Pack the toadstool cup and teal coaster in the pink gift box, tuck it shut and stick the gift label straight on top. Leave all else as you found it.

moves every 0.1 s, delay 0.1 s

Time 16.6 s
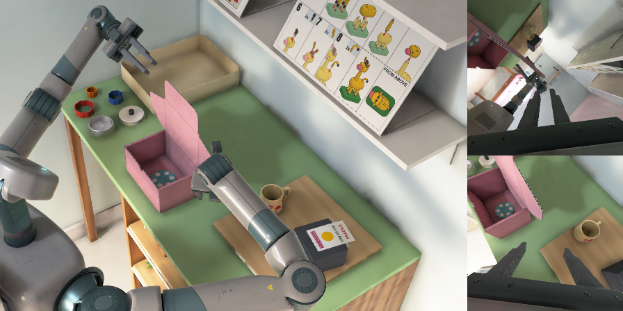C545 R509839552502589546600502492092e550804450 L453786627561506421569447549024e371814613

R570514535504491499500 L526497485470503532500
R565512535504491499500 L520498488476502525500
R556510530504493498500 L513498492484502516500
R543507524503494498500 L506498495492501509500
R528505516
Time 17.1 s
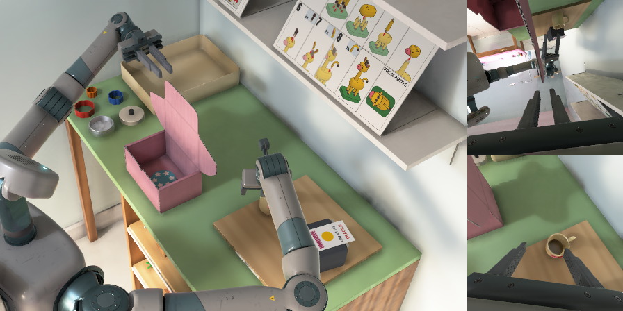C545 R535845564496587550600502505092e550808449 L462785622557501418582496557024e377813612

hold
R504500503
hold
hold
hold
hold
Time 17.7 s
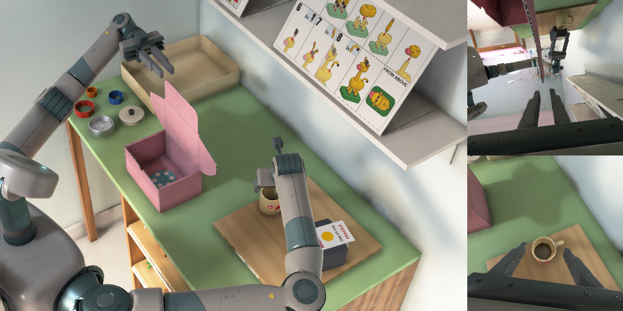C545 R543846568496586551600500507092e549809451 L463785622556501417583500556024e378813612

L499499498e507503498
R499498500 L499498497e505503498
hold
R499498500
hold
hold
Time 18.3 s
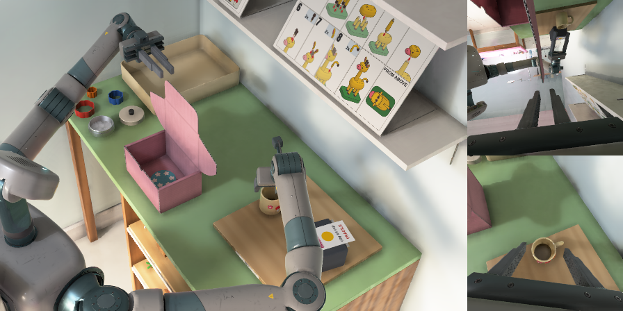C545 R543846568496586551600500507092e549810451 L463785622556501417583500556024e378814612

L499499498
R499501499
R499510501
R498520504
R498528506
R498531508e497514506
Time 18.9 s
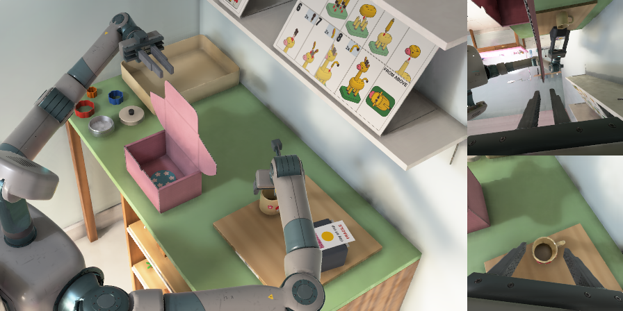C545 R542851570496586551600500507092e549813452 L463784622556501417583500556024e378814612

R498529507
R499524506
R499516503
R499508501501500500470
hold
